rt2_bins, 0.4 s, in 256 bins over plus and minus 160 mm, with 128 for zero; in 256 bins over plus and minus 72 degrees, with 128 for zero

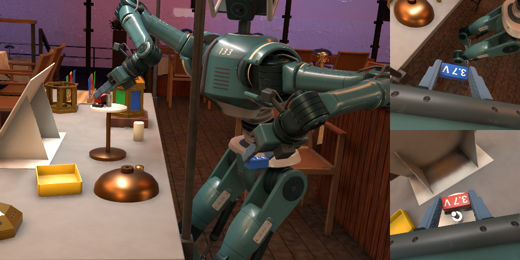R 441 -159 208, 59 -47 -66, -63 -78 -1, 51. L 232 455 172, 1 -75 -66, -100 -3 1, 51. Base. Camera 816 1340 485, -42 -88 -24, -91 41 6

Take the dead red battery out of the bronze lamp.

0 129 123 174 128 128 128 160 148 97 143 128 128 134 160 128 128 128
